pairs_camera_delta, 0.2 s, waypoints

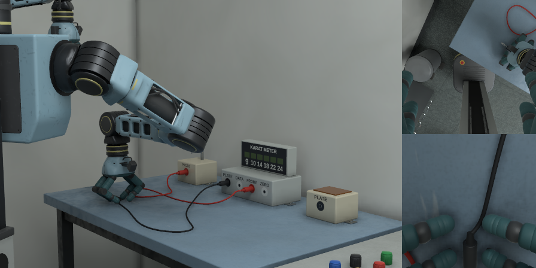R -219 191 1796, 4 100 9, -81 8 -58, 23, tips 19 -20 109, 19 19 109, -19 19 109, -19 -19 108. L -377 -172 1829, 0 99 14, 93 5 -36, 112, tips 19 66 131, 19 -66 131, -19 -66 131, -19 66 131. Base. Camera 435, 0 -99 -14

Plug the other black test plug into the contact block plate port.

R: position x=+0 y=+1 z=+0 rotation rx=+0.0 ry=+0.1 rz=+0.0 grip=-6 thumb thumb_x=+0 thumb_y=+5 thumb_z=+0 index index_x=+0 index_y=-5 index_z=+0 middle middle_x=+0 middle_y=-4 middle_z=+1 ring ring_x=+0 ring_y=+4 ring_z=+1 | L: position x=+0 y=+0 z=+0
